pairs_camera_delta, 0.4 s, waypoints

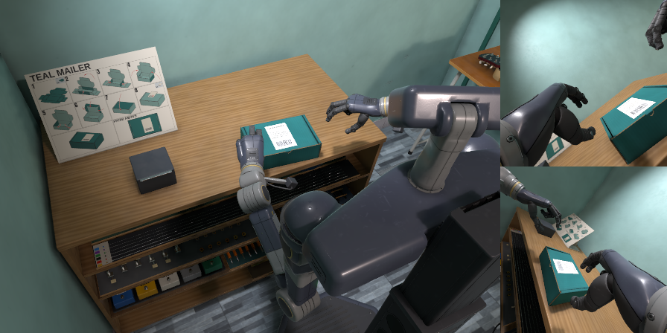R 281 -135 1246, -49 46 74, -82 -54 -20, 61, tips 15 9 124, 24 85 126, 6 85 125, -9 40 66, -21 39 59. L 14 -63 1190, -4 -14 99, 2 99 15, 50, tips 15 -14 124, 24 -79 125, 6 -79 125, -10 -40 66, -21 -39 60. Base. Camera 1839, 1 -66 -75

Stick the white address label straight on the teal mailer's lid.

R: position x=+0 y=+0 z=+0 rotation rx=+0.1 ry=+0.0 rz=-0.1 grip=+1 thumb thumb_x=+0 thumb_y=+0 thumb_z=+0 index index_x=+0 index_y=+0 index_z=+0 middle middle_x=+0 middle_y=+0 middle_z=+0 ring ring_x=+0 ring_y=+0 ring_z=+0 little little_x=+0 little_y=+0 little_z=+0 | L: position x=+0 y=+0 z=-2 thumb thumb_x=+0 thumb_y=+0 thumb_z=+0 ring ring_x=+0 ring_y=+0 ring_z=-1 little little_x=+0 little_y=+0 little_z=+0 | base forward=+0 left=+0 turn_left=+0.0
